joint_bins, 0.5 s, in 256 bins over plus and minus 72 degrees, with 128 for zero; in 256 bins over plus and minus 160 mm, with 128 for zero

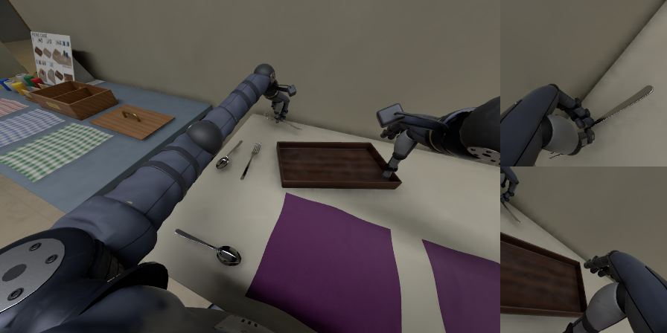R joints 89 46 -65 126 53 -97 70, 520 -150 1012, 26 0 -97, 97 0 26, 96, tips 15 -12 123, 21 106 124, 4 106 125, -13 107 122, -28 104 102. L joints 80 10 -40 34 48 -69 -8, 787 170 887, 0 0 -100, -94 34 0, 6, tips 15 -36 125, 23 -55 125, 6 -59 125, -10 -43 58, -22 -41 53. Torso joints 556. Base. Head 23 46. Camera 125 31 1268, 64 27 -72, 39 -92 0

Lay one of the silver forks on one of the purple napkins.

128 128 128 128 128 128 128 255 128 128 128 128 128 128 128 128 128 128 128 128 128 128 128 122 136 125 153 123 119 150 0 128 128 128 128 128 128 128 128 128 128 128 128 128 128 128 127 128 128 128 128 128
